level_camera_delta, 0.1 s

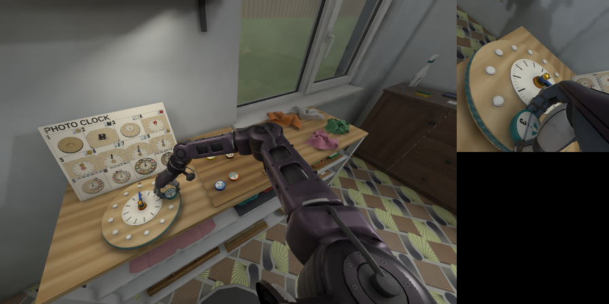R -226 513 328, 0 100 0, -93 0 -37, 39, tips 12 11 105, 20 63 105, 5 63 105, -8 35 47, -18 35 42. Base. Camera 556, 0 67 74, 100 0 0

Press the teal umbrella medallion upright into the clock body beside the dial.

R500502500500500500485t501522496i499489498m500489497r500500500l500500500 B500500500
